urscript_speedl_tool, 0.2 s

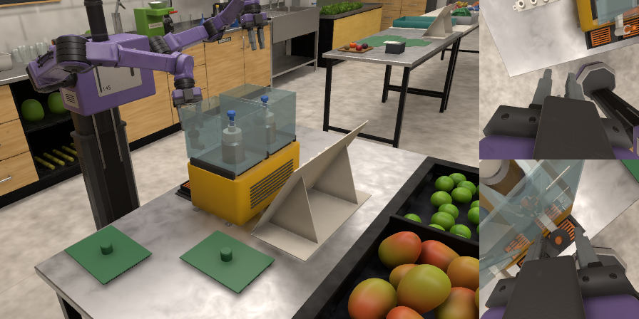R -179 473 1208, 15 87 -47, -95 0 -31, 48. L 60 292 1574, 13 96 -26, -90 0 -43, 26. Base. Camera 718, -2 45 89, 100 4 0

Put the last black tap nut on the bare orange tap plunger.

speedl(in_tool([0.075, 0.057, -0.080, 0.00, 0.00, 0.00]), a=5) # right
rq_move(124) # right
speedl(in_tool([0.000, 0.000, 0.000, 0.00, 0.00, 0.00]), a=5) # left
rq_move(186) # left
set_base([0.000, 0.000, 0.00])
